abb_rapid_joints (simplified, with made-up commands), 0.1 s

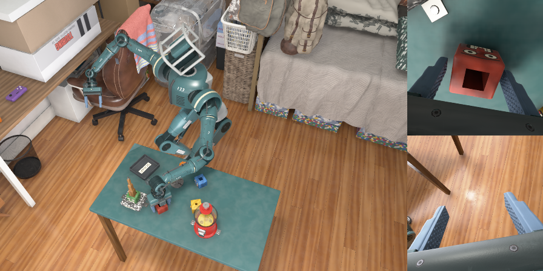R joints -48 124 7 81 2 45 -100, 514 -402 27, 36 56 -74, 84 -54 0, 78. L joints 72 51 -55 55 68 -100 81, 545 492 30, 0 1 -100, -99 13 0, 74. Torso joints 223. Base. Camera 875 1293 1553, -39 -53 -76, -81 59 0
T_ROB_R: MoveAbsJ [-47.5,124.1,6.8,81.2,2.2,45.4,-99.8], v10, fine, tool0;
T_ROB_R: g_MoveTo 77.8;
T_ROB_L: MoveAbsJ [71.7,51.3,-54.7,54.6,68.0,-99.9,80.6], v10, fine, tool0;
T_ROB_L: g_MoveTo 74.1;
Set_torso [222.8];
Set_base [0.0,0.0,0.0];

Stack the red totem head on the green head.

T_ROB_L: MoveAbsJ [70.5,51.3,-54.5,54.7,67.9,-98.8,80.7], v80, fine, tool0;
T_ROB_L: g_MoveTo 68.0;
Set_base [0.1,0.0,0.0];
